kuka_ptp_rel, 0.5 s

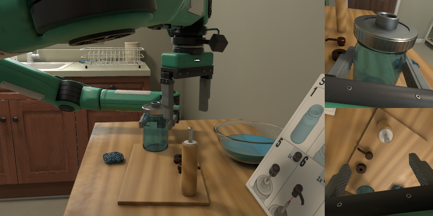R joints 108 47 -101 99 -78 90 123, 598 -257 189, 0 0 -100, -96 -30 0, 97. L joints 61 12 -58 50 136 -97 88, 626 -19 86, -61 -79 -11, -79 61 0, 76. Torso joints 528. Base. Camera 295 -799 343, 40 89 -24, 91 -41 1

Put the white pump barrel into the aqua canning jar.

R: PTP_REL {A1 -0.39, A2 3.73, A3 -0.16, A4 0.71, A5 -1.04, A6 0.29, A7 -2.91}
L: PTP_REL {A1 0.01, A2 -0.04, A3 -0.01, A4 -0.08, A5 -0.01, A6 -0.02, A7 -0.03}
L: GRIP(65.7)
